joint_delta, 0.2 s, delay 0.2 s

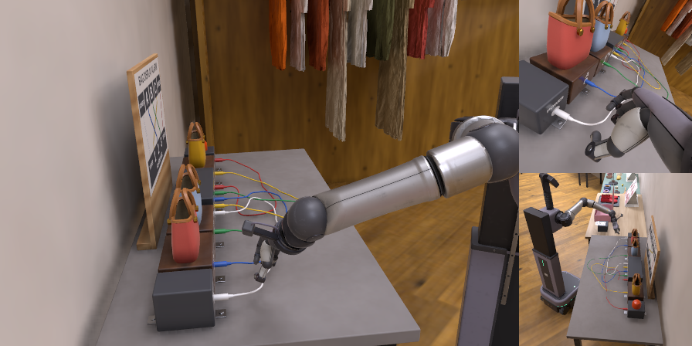R joints 105 -8 -64 85 25 -49 117, 423 -517 97, 21 -39 -90, -89 -46 -1, 25, tips 13 13 92, 13 66 93, 5 37 62, -8 34 56. Torso joints 765. Base. Camera 1062 -195 562, -85 -40 -35, -42 91 -4

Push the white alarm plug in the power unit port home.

R581376501639494483481519t499487509i500512509m500500500r500500500 B500500500
